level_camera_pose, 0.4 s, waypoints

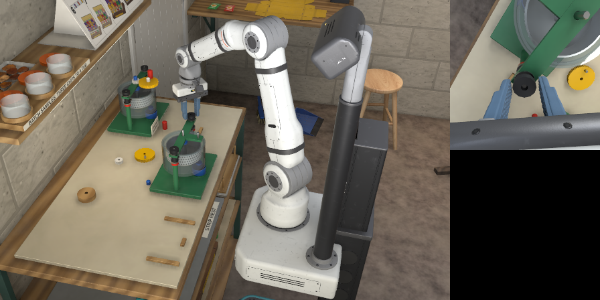R -107 962 1496, 0 100 1, -88 0 -48, 35. Base. Camera 1166, 1 60 80, 100 -1 0
R473740624500600501412500452035 B500500500

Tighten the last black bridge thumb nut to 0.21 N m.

R474741624499600502400499493024
